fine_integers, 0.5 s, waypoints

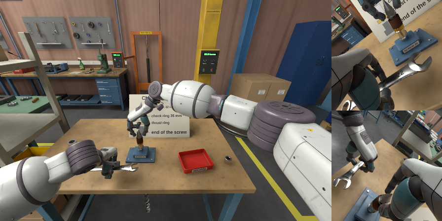R 747 233 163, 0 -1 -100, -23 97 -1, 16, tips 22 33 153, 23 84 154, 9 54 93. L 593 326 52, 1 6 -100, -98 -20 -2, 6, tips 25 -39 133, 26 -77 135, 9 -55 79. Base. Camera 214 12 594, 88 13 -47, 14 -99 0
74746,23331,16329,3603,-31176,144,1588,2184,3270,15296,2291,8360,15445,898,5436,9301,59276,32629,5180,-23980,19491,381,635,2484,-3930,13264,2640,-7680,13461,865,-5531,7880,0,0,0

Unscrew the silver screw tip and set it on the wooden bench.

74616,23341,16356,-6944,-30562,-111,1551,2166,3256,15297,2286,8347,15441,895,5442,9320,59230,32670,5248,-23977,19480,396,0,2624,-4937,12851,2804,-6718,13022,864,-5532,7870,-2,8,2
